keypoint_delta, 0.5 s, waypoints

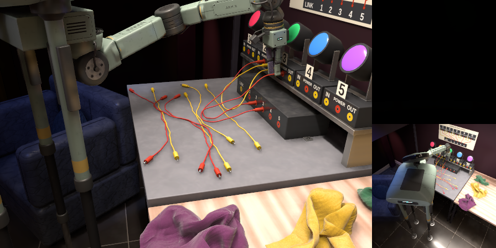R 317 356 1164, 16 99 4, 21 0 -98, 13. Base. Camera 516, 0 44 90, 100 0 0

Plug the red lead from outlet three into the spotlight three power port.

R497503500502498514508498487 B500500500
